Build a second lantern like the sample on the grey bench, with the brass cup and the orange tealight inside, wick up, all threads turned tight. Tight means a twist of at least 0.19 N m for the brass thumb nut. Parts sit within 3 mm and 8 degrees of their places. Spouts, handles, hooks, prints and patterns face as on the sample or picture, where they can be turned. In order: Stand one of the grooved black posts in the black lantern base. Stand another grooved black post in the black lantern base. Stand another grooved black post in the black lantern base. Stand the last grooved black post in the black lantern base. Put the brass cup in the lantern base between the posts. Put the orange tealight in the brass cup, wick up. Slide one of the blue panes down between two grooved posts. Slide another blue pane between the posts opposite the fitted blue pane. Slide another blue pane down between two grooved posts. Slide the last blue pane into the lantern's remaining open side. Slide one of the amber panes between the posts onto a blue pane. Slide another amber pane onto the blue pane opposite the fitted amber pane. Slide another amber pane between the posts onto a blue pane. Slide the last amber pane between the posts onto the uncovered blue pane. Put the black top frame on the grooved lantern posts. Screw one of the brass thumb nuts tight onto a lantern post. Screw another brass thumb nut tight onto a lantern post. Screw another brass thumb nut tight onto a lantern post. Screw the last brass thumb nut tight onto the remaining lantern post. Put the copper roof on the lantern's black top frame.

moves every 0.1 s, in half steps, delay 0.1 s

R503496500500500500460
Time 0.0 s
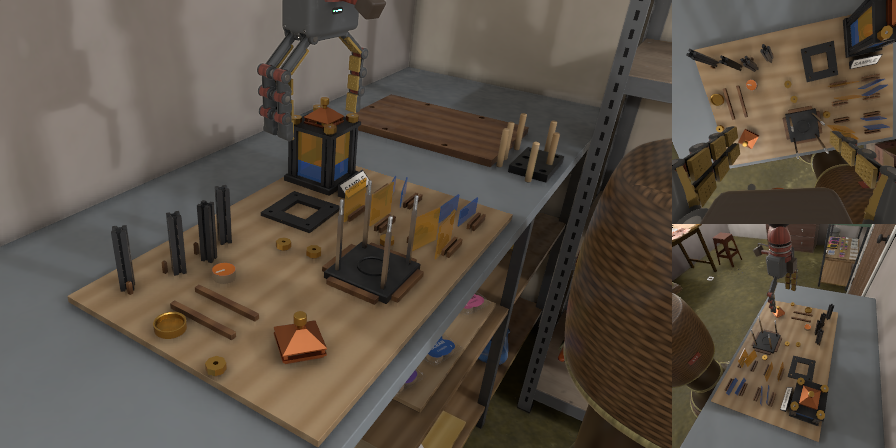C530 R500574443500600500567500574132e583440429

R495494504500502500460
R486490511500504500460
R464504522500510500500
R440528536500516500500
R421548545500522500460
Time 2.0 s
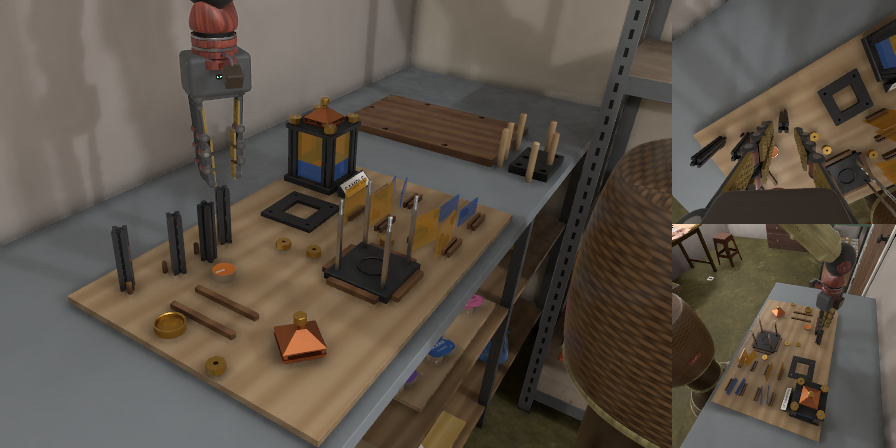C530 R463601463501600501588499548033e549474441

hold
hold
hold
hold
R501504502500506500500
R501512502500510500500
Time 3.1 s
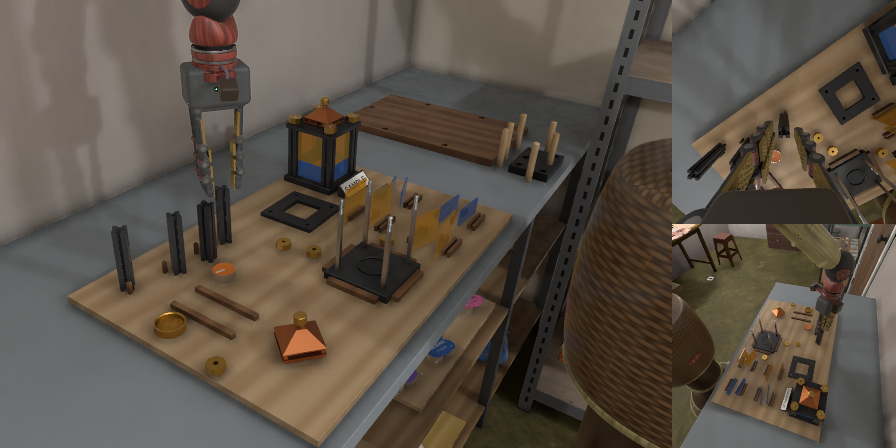C530 R463607464501600500591500542033e547478442

R503520500
R504510499
hold
R504496499
R504496499501500502477
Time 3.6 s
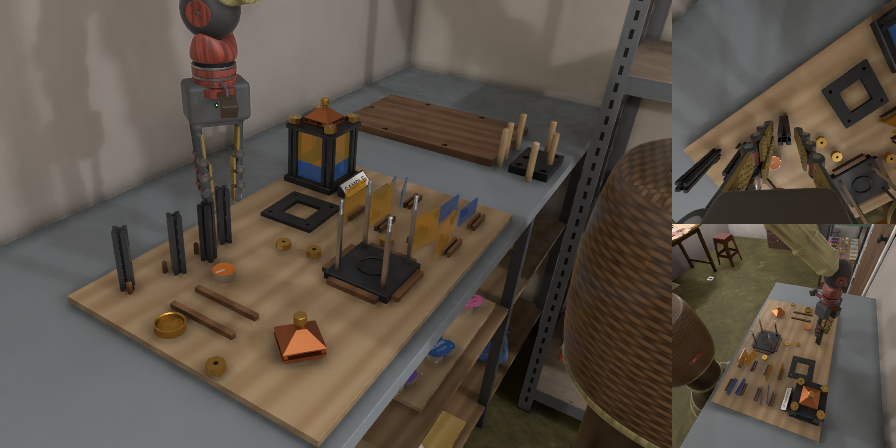C530 R463611464501600500591499542033e546480442

hold
R503496500
hold
hold
hold
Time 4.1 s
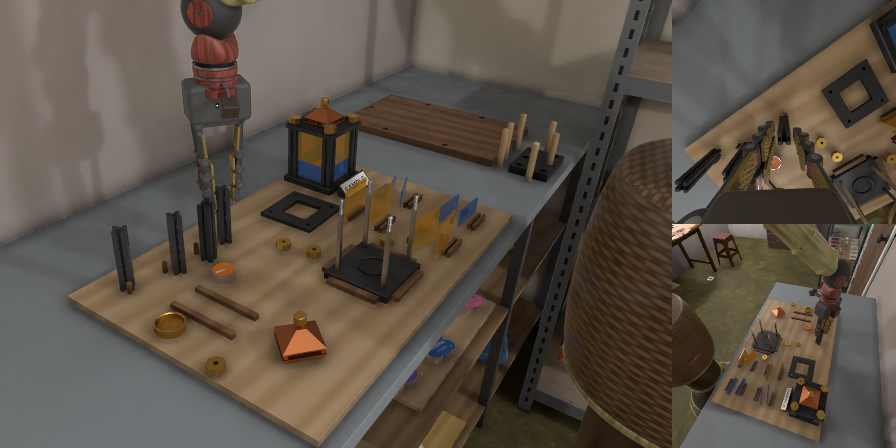C530 R463611464500600501591499542022e546480442

hold
hold
hold
hold
R503492500
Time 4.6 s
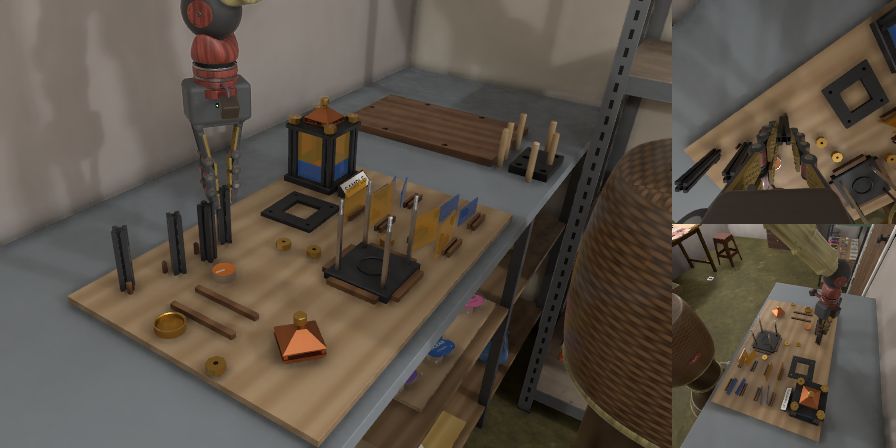C530 R463611464500600501591499542018e546480442

R503478500
R504456499
R514430495500498500500
R526414488500494500500
R550418477500484500500
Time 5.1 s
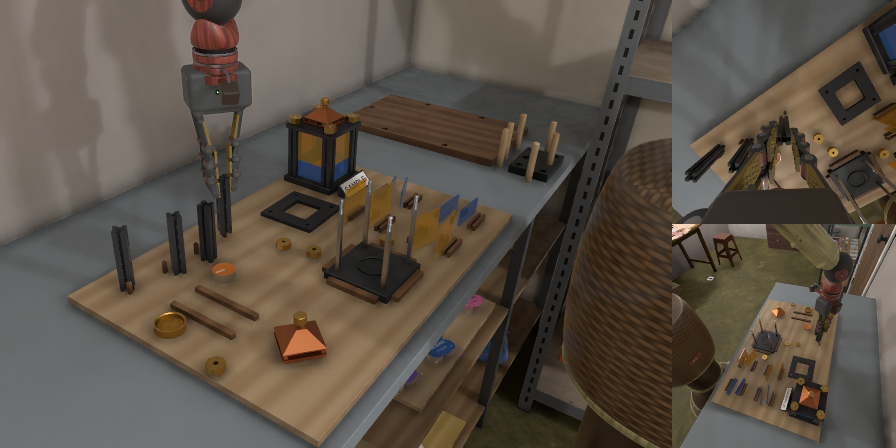C530 R464602463500600501591500542018e551471441

R574432466499476498500
R588444460499470498500
R588444460499470498500
R590446459499470498500
R588446457499470498500
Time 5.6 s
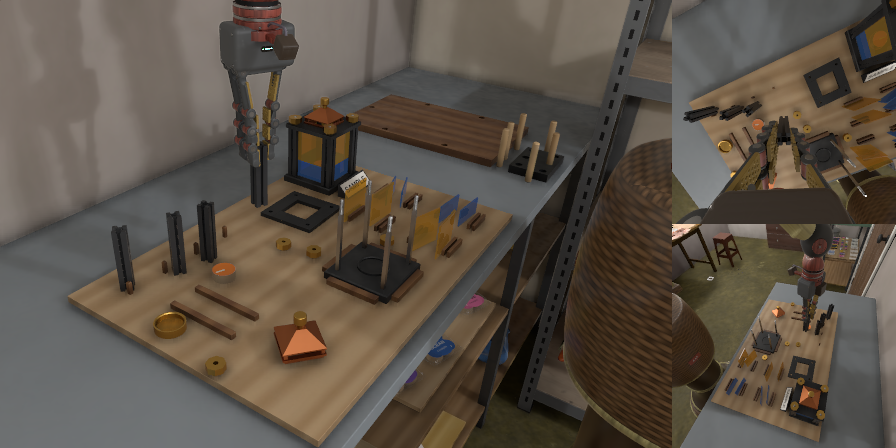C530 R483586454499600501579500561018e568452435

R590448456499470498500
R588446457500470497500
R585448460499472496500
R576456464498474497500
R553480477499482498500
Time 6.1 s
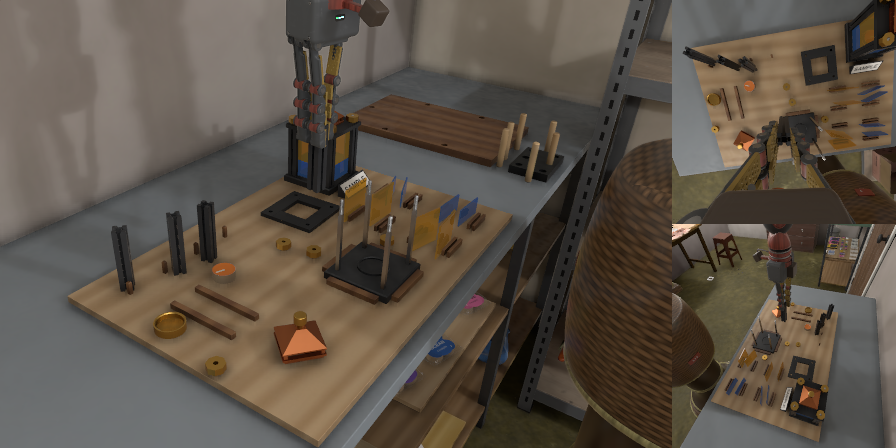C530 R505574443500600501561500580018e588438428

R529502488499490498500
R510510497
hold
hold
hold
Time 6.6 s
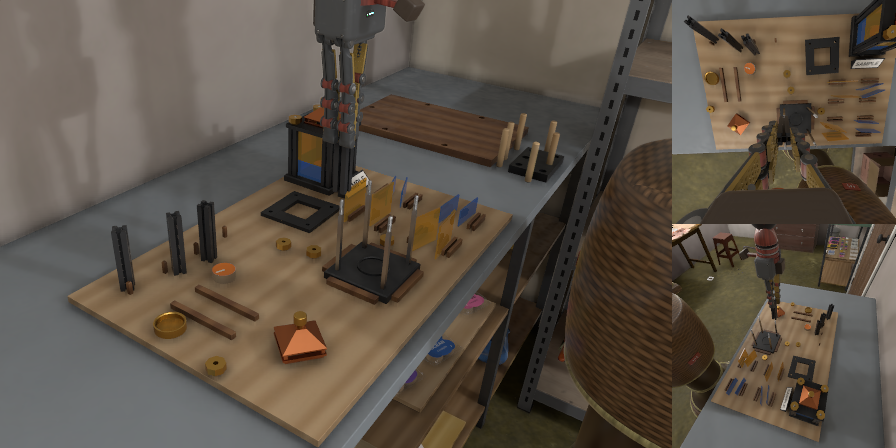C530 R509574441501600500555500583018e589437428

hold
hold
R503496500
R504496502
hold
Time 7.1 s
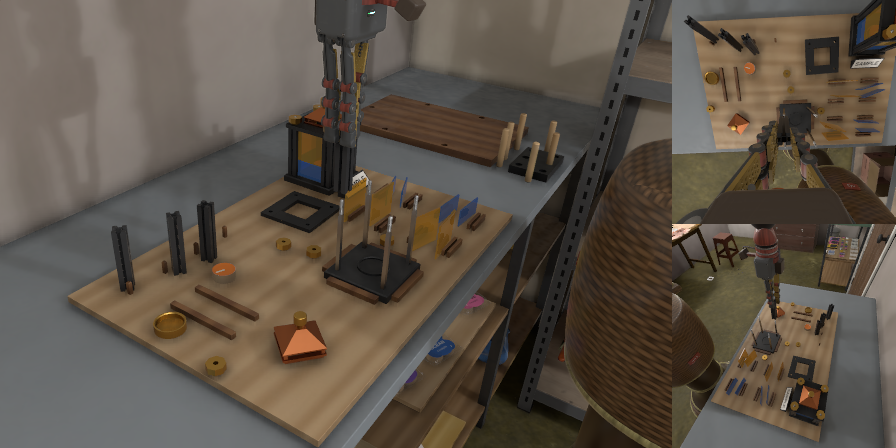C530 R510574441501600500555500583018e589437428

hold
hold
R504504499
R503512498501500502500
R503518498
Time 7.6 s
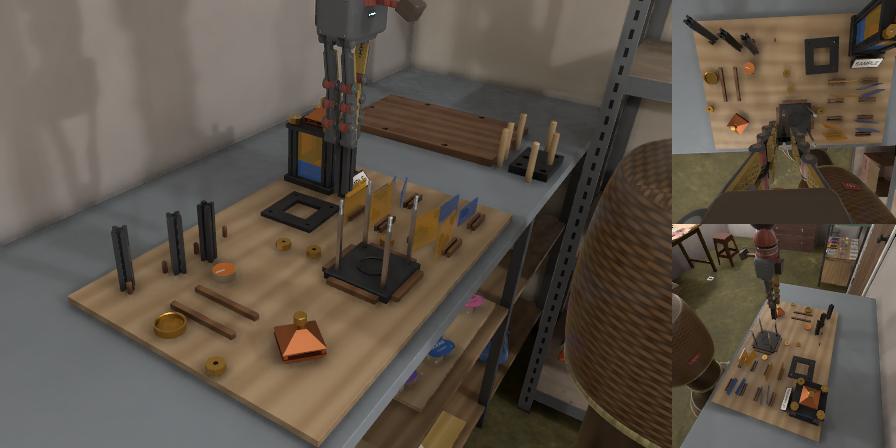C530 R510575441500600500555500583018e589438428

R504516499
R506514501
R504512499
hold
R504500499
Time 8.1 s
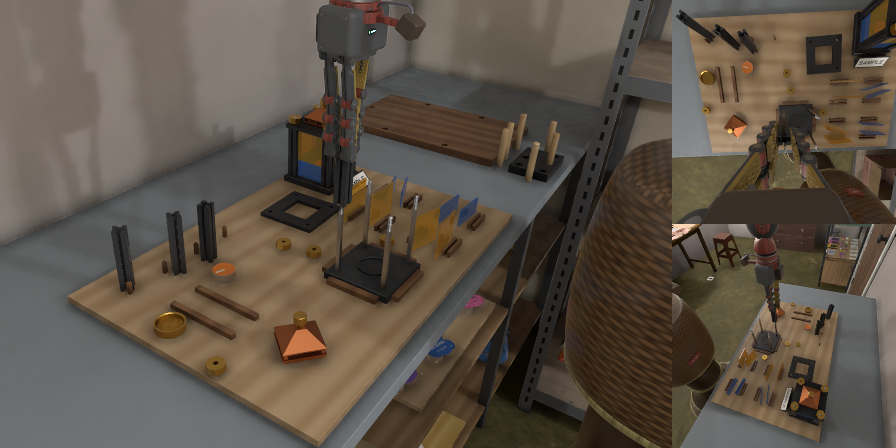C530 R510579441500600501555500583018e587439428

R503496500
hold
R503498500
R503510500
R503524500
R504540499
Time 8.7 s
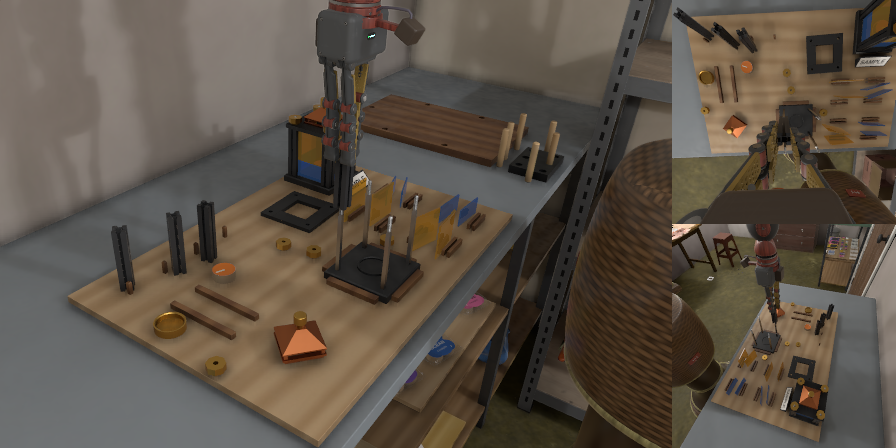C530 R510582441500600500555500583018e585440428

R504550499
R504560499
R503564500
R506568501
R506564501
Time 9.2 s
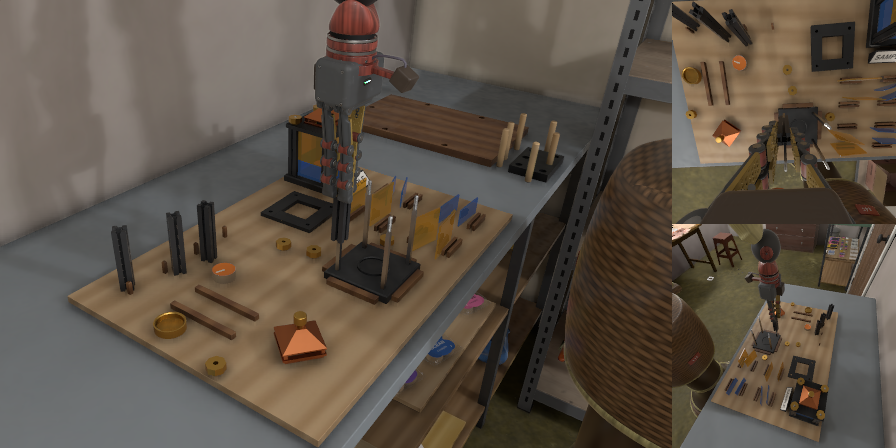C530 R510598441500600500555500583018e576448430

R506550501
R506534501
R506522501
R507514500
hold
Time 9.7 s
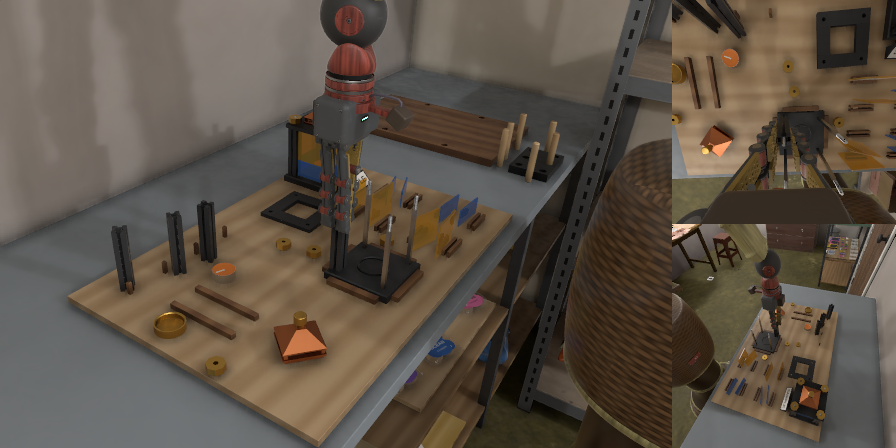C530 R510607441500600500555500583018e571453430

hold
hold
R507498500502500499513
hold
hold
hold
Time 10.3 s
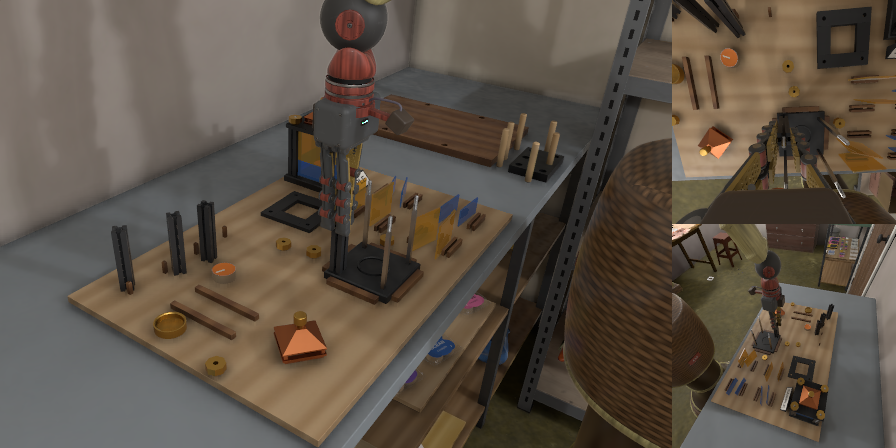C530 R510608441500600501555499583019e571453430

R503496500
hold
R500492500
R503476500498494501500
R500456500498488501500
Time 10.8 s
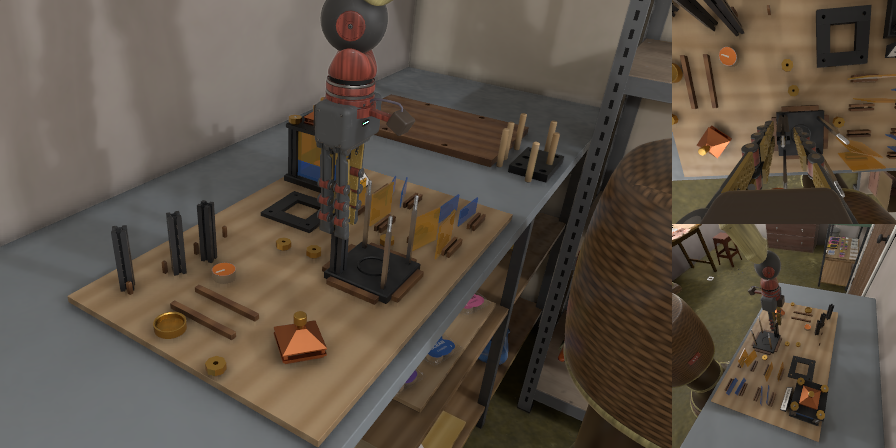C530 R510608441500600501555499584031e572453430

R496430501500478500500
R483416501500470500500
R457426500500464500500
R429450499500462500500
R406476499499462498500
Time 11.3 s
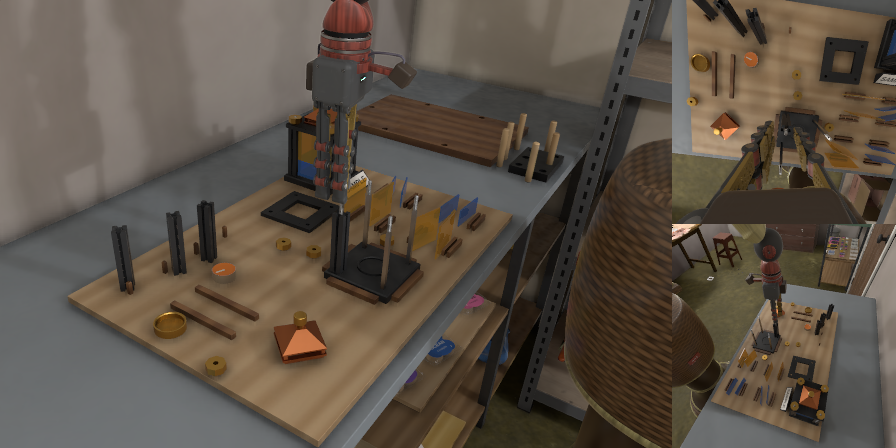C530 R504591441500600501534500594031e576447429

R392490500499464498500
R389496500500464500500
R392494500501464502500
R392492500500466503500
R392494500500466503500
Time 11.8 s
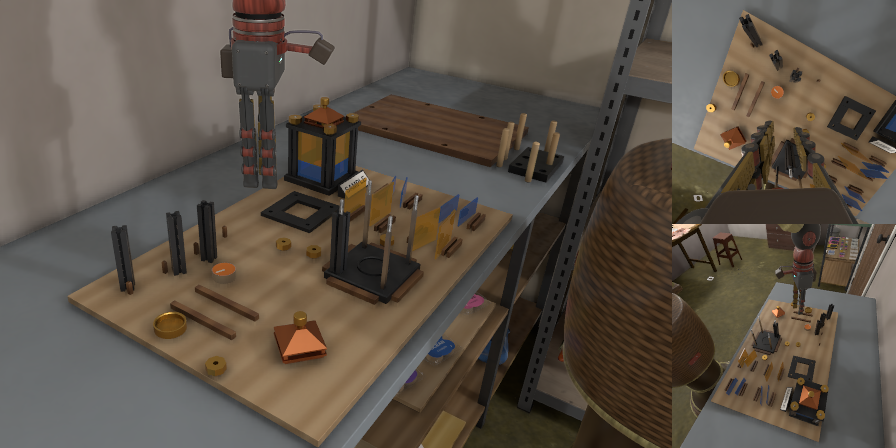C530 R476589441501600500502500600031e559460429

R394502500500464503500
R402510500500462503500
R424530500500464503500
R447546500500466503500
R477550500500476503500
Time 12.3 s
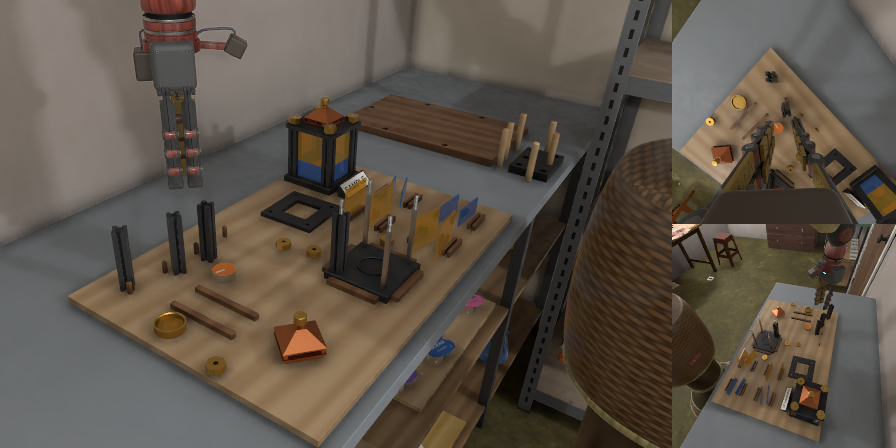C530 R451594441502600500470500595031e544478430

R494538499500484503500
R506520501
hold
hold
hold
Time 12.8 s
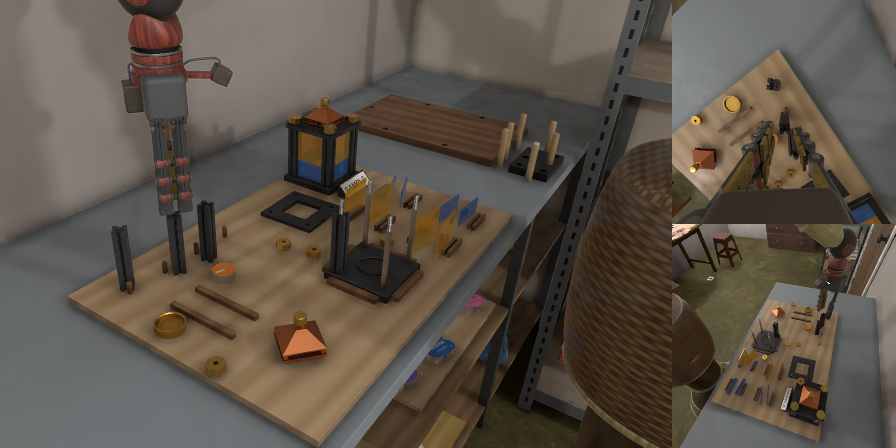C530 R449601441501600500461500592031e542482430

R502512499501498502500
R500524500
R503534500500498500500
R503530500
R503528500
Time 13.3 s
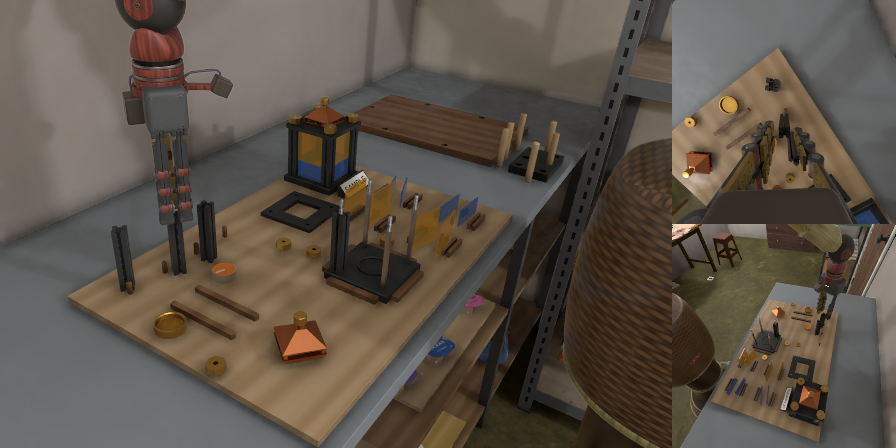C530 R449607441501600500460500591031e540486430

R504524499
R504514499
hold
hold
R503494500500500500479
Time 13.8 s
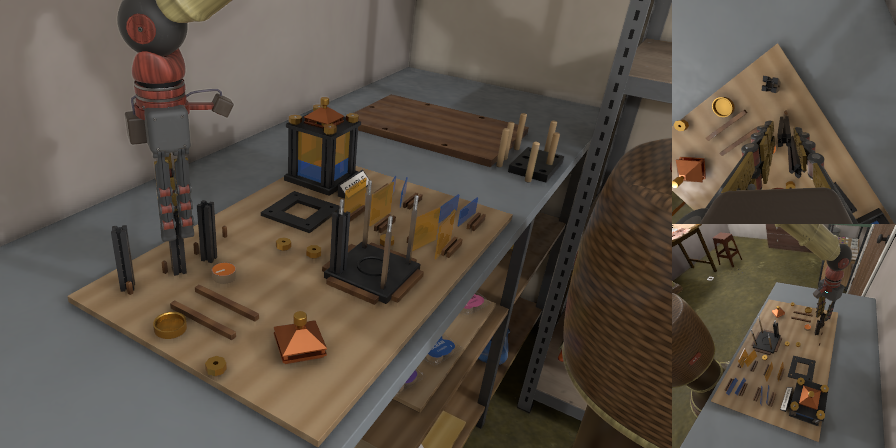C530 R449612441500600500460500591031e540488430

hold
hold
hold
hold
hold
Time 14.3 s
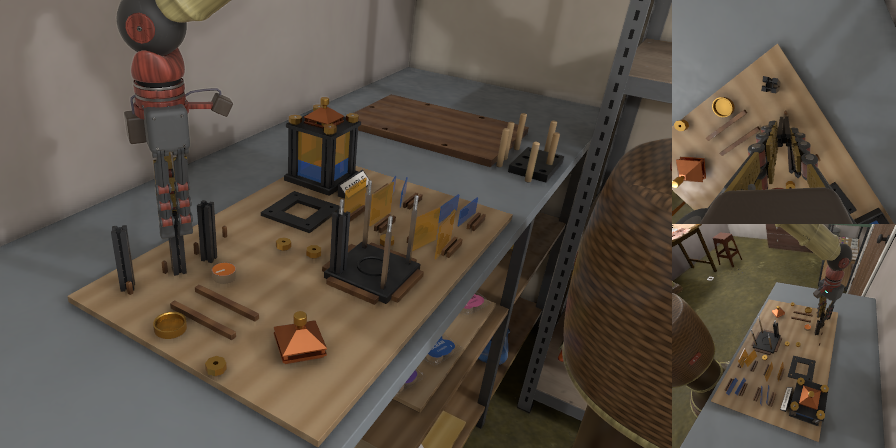C530 R449611441501600500460500591019e539488430

hold
hold
R504492499
R504474499
R503450500
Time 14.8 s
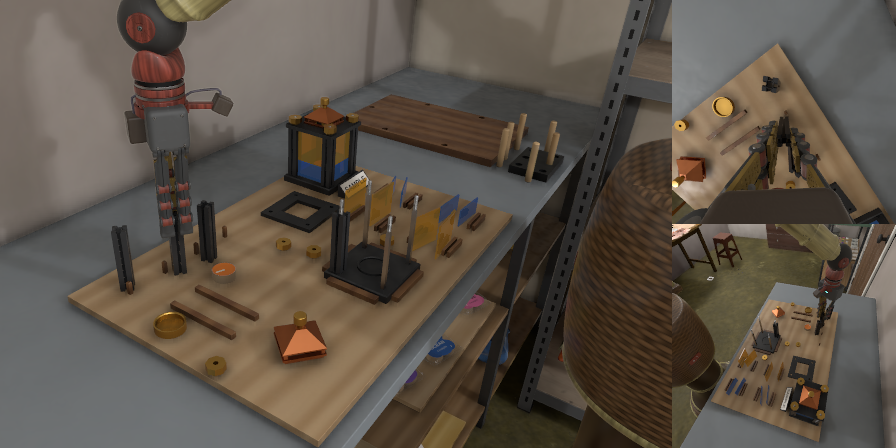C530 R449610441501600500460500591018e540487430

R503418500500510500500
R510400503500522500500
R528392506500532500500
R555404513500536500500
R583426519500538500500
